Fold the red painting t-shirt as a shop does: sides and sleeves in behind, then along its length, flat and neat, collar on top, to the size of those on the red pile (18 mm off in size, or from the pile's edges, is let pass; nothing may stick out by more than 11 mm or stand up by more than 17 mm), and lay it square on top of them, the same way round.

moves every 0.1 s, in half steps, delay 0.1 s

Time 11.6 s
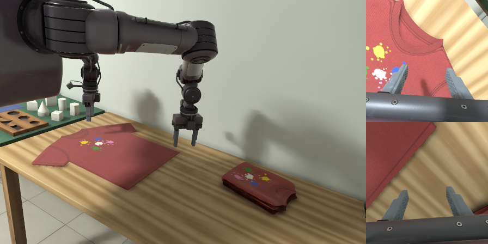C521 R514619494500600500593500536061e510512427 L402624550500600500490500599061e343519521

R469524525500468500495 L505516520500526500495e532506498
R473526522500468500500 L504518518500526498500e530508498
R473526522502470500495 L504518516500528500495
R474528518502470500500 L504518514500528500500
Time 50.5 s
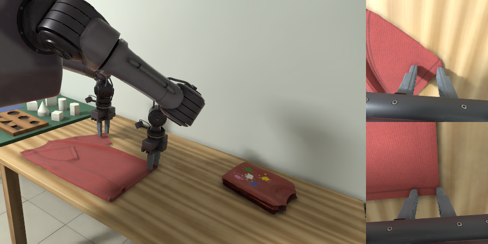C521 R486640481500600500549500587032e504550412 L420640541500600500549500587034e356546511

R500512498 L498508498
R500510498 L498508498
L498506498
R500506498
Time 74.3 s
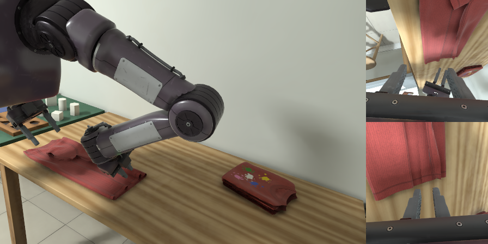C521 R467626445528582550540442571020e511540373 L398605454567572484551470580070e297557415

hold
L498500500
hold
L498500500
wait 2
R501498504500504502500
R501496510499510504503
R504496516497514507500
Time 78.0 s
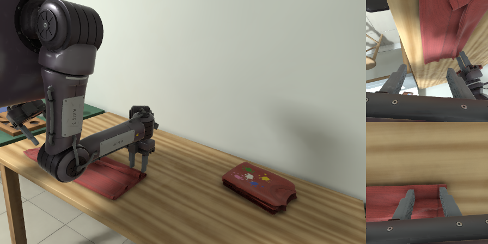C521 R472637470501600500589499454044e438585391 L398606455567572484551470580070e297558415

Re507500481
hold
Re510500484
R500500500500502500500
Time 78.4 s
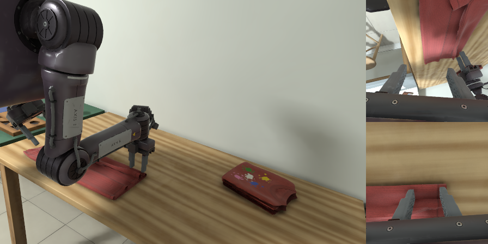C521 R472637470501600500589499454044e439585388 L398606455567572484551470580070e297558415

R498504498500506502500
R497508496500508502500
R497510494500504502500
R497510492
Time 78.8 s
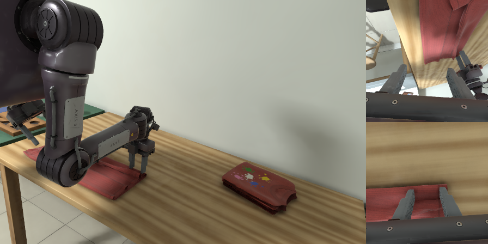C521 R472638470500600500587500451044e439585386 L398606455567572484551470580070e297558415

R495506491
R495502491
R494500489
R494500485
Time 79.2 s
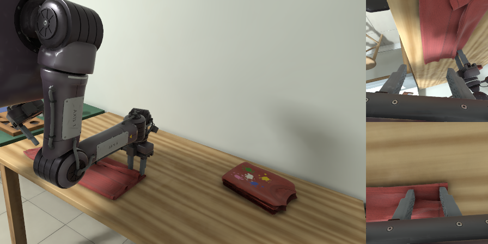C521 R471639468500600500587500451044e439585384 L398606455567572484551470580070e297558415

R491500481
R489498479
R489498481
R489500481
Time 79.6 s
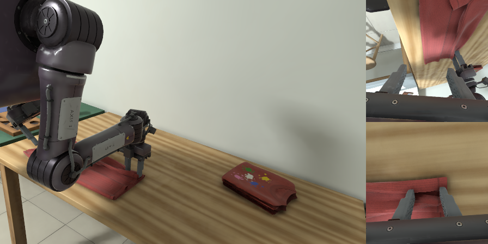C521 R469639464500600500587500451044e437584381 L398606455567572484551470580070e297558415

R489500481
R489500479
R491498479
R491500479
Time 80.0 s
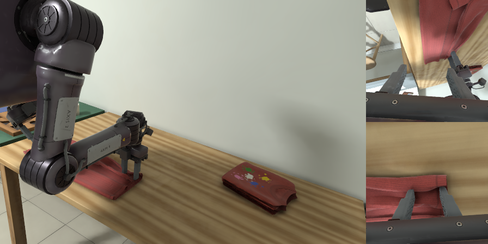C521 R467639460500600500587500451044e436583377 L398606455567572484551470580070e297558415

R489500481
R489498481
R491498479
R491500479
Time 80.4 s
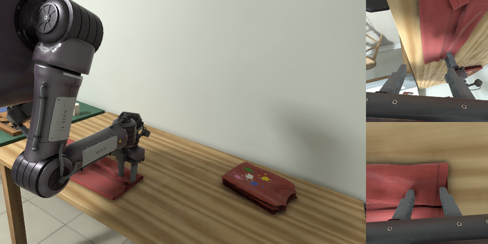C521 R464639456500600500587500451044e435582373 L398606455567572484551470580070e297558415

R492500483
R492500487
R495498491
R495494493
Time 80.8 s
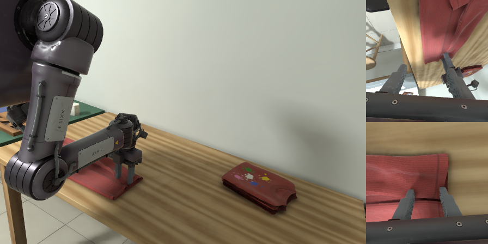C521 R463639453500600500587500451044e434581369 L398606454567572484551470580070e297558415

R497484492
R497472490
R494464489
R492462483
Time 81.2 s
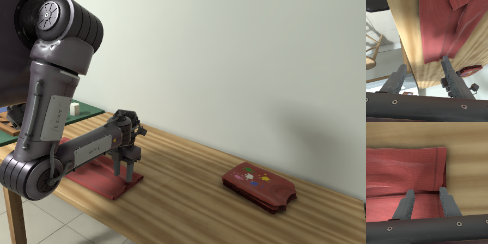C521 R462635451500600500587501451044e432580367 L398606455567572484551470580070e297558415

R491464477
R488468473
R486474470
R485480468
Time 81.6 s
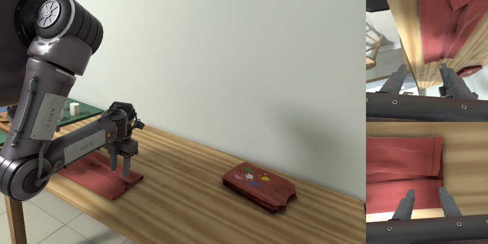C521 R459627446500600500587501451044e428578364 L398606454567572484551470580070e297558415

R488488471
R491494479
hold
R500498498
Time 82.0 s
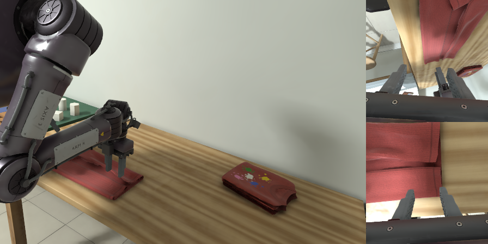C521 R457625441500600500587500451044e425575358 L398606454567572484551470580070e297558415

hold
hold
R500500498
hold
R500492498e506492497 L500492498e498492502
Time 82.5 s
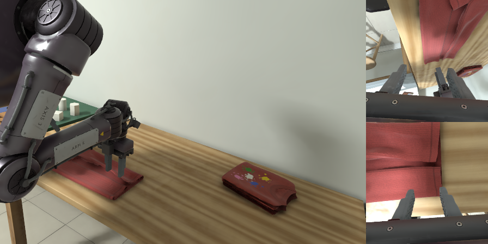C521 R457625441500600500587500451044e425575358 L398606454567572484551470580070e297558415

R500476498e506476497 L500476500e498476502
R500460498e502464500 L500460500e500464502
R500450500e498460502 L500450498e499460504
R500452500e497462505 L500452498e499460504
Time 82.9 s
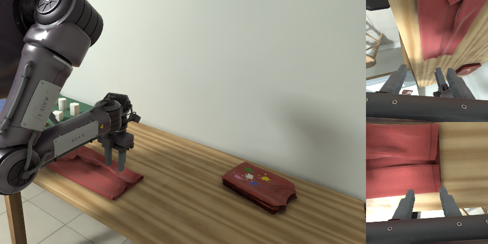C521 R457618441500600500587500451044e425570358 L398599455567572484551470580070e297553416

R500460500e498462502 L500460500e500462502
R500464498e502462500 L502464500e500462500
R500466498e504460499 L502466498e502462498
R500480498e506468499 L500478498e503466493
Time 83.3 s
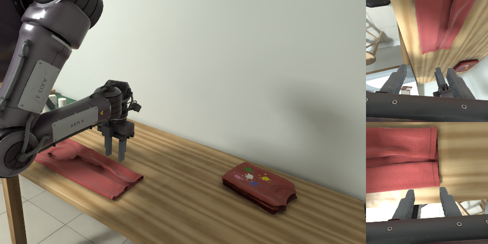C521 R457609441500600500587500451044e425561358 L398590455567572484551470580070e296544416

hold
hold
R502498500
hold
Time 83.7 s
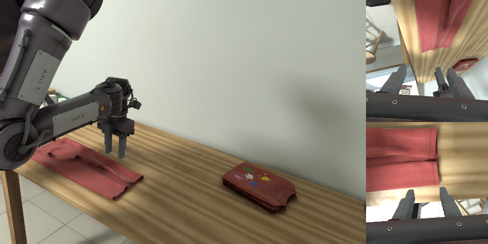C521 R457608441500600500587500451044e426557357 L398588454567572484551470580070e297540415

hold
B500500495
B500500482
B500500465
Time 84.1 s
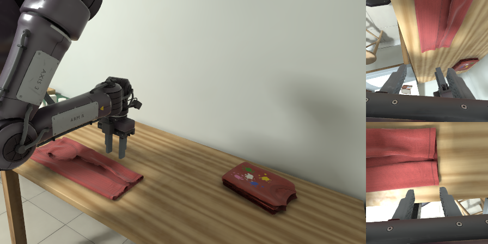C521 R457607440500600500587500450044e425557358 L398588454567572484552470580070e297540416

R500500498 B500500450
L502500498 B500500442
B500500443
B500500450
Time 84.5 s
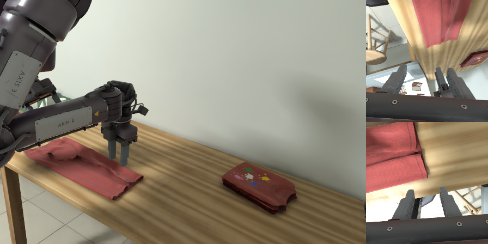C521 R462607429500600500578500437044e418557352 L406588452564572473564470571070e299540428

B500500463
B500500481
hold
hold
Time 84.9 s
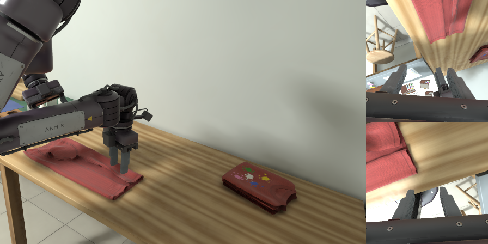C521 R464607422500600500572501430044e412557349 L411588450561572467570470564070e303540438

hold
hold
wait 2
L504500499
L508502499500500498500
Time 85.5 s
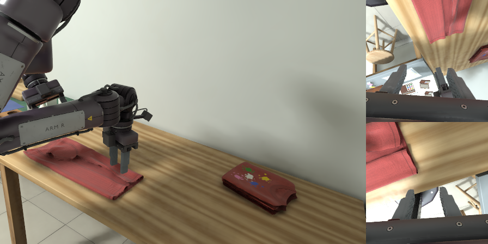C521 R464607422500600500572500430044e412557349 L411588450561572468570470564070e303540438

L514504498
L520504497497502496500
L528504498495502497500
L532506498497502496500
